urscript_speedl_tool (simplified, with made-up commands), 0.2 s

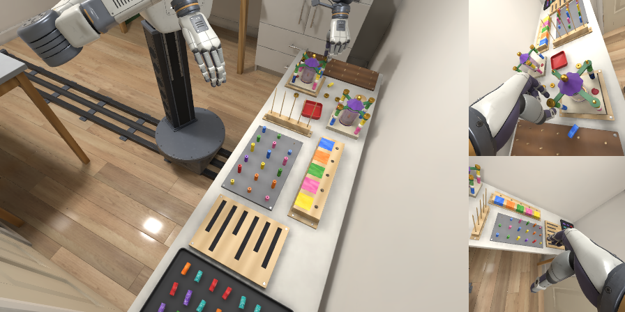R -54 428 602, 0 100 0, 61 0 -79, 96, tips 15 -12 123, 21 106 124, 4 106 125, -13 107 122, -28 104 102. L 407 595 943, 0 100 0, 2 0 100, 15, tips 16 -26 125, 15 -68 125, 6 -43 74, -10 -40 66, -21 -39 59. Base. Camera 1517, 3 81 58, 100 -4 0

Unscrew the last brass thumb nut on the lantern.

right: speedl(in_tool([0.000, 0.000, 0.000, 0.00, 0.00, 0.00]), a=5)
right: rq_move(0)
right: set_thumb([0.000, 0.000, 0.000])
right: set_index([0.000, 0.000, 0.000])
right: set_middle([0.000, 0.000, 0.000])
right: set_ring([0.000, 0.000, 0.000])
right: set_little([0.000, 0.000, 0.000])
left: speedl(in_tool([0.002, -0.001, -0.003, 0.02, 0.02, 1.67]), a=5)
left: rq_move(216)
left: set_thumb([0.000, 0.000, 0.000])
left: set_index([0.000, 0.000, 0.000])
left: set_middle([0.000, 0.000, 0.000])
left: set_ring([0.000, 0.000, 0.000])
left: set_little([0.000, 0.000, 0.000])
set_base([0.000, 0.000, 0.00])
